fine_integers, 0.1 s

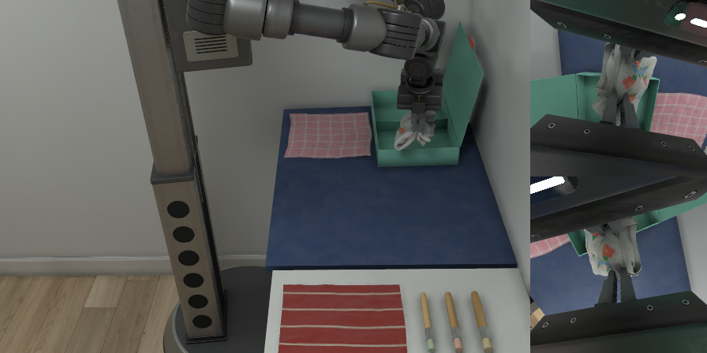R 554 -34 166, 3 13 -99, 96 -27 0, 8. L 577 40 167, -3 -14 -99, -96 27 -1, 8. Base. Camera 171 -1517 1093, -2 82 -57, 100 -4 -9
55356,-3353,16616,-24303,-18487,-1586,771,57688,4034,16722,18293,-24097,1424,814,0,0,0

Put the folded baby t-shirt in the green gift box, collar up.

55310,-3490,16649,-24277,-18475,-1708,513,57646,3901,16772,18327,-24096,1404,508,-2,0,930
